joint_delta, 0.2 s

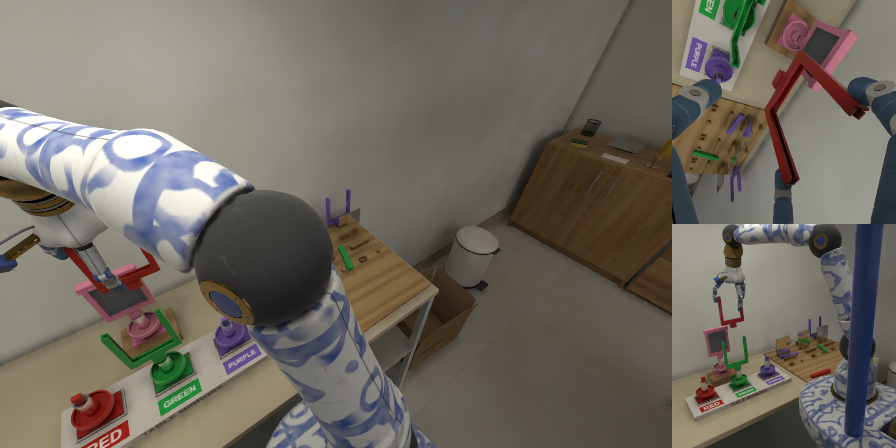R joints -30 13 0 77 -10 74 32, 516 216 1261, 32 -1 -95, 95 -1 32, 115, tips 0 -65 146, 58 32 146, -58 32 146. Torso joints 584. Base. Camera 9 101 1618, 62 -45 -65, -59 -81 0

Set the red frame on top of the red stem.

R450527519464478517568485i487499501m513499501 B500500500
